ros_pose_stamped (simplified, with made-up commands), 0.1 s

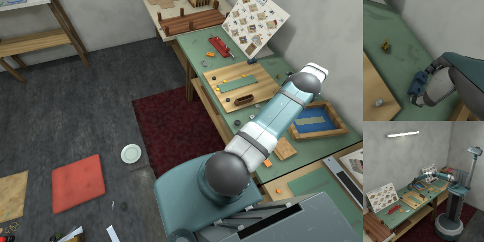R 387 -696 1, 5 2 -100, 33 -94 0, 35, tips 15 12 124, 15 79 125, 6 44 67. Base. Camera 3 149 766, 47 -18 -87, -35 -94 0
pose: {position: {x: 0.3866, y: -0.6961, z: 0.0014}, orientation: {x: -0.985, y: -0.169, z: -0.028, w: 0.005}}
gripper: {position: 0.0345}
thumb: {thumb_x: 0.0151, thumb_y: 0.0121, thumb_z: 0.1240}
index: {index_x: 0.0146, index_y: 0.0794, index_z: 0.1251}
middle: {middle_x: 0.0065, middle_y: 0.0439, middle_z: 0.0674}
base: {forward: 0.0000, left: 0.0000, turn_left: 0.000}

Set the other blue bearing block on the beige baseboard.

pose: {position: {x: 0.3856, y: -0.6963, z: 0.0014}, orientation: {x: -0.992, y: -0.073, z: -0.100, w: 0.009}}
gripper: {position: 0.0196}
thumb: {thumb_x: 0.0152, thumb_y: 0.0174, thumb_z: 0.1240}
index: {index_x: 0.0155, index_y: 0.0743, index_z: 0.1246}
middle: {middle_x: 0.0065, middle_y: 0.0439, middle_z: 0.0673}
